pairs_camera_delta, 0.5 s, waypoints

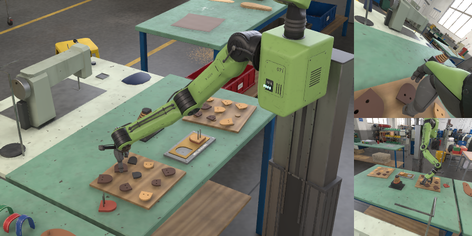R -233 187 2182, 1 84 54, -14 -53 84, 70, tips 14 4 124, 24 89 125, 6 89 125, -10 40 66. Base. Camera 1283, -1 -87 -49

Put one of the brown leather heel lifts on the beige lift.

position x=+0 y=+13 z=+7 rotation rx=-1.3 ry=-0.2 rz=+0.4 thumb thumb_x=+0 thumb_y=-1 thumb_z=+0 index index_x=+0 index_y=+0 index_z=+0 middle middle_x=+0 middle_y=+0 middle_z=+0 ring ring_x=+0 ring_y=+0 ring_z=+0 | base forward=+0 left=+0 turn_left=+0.0
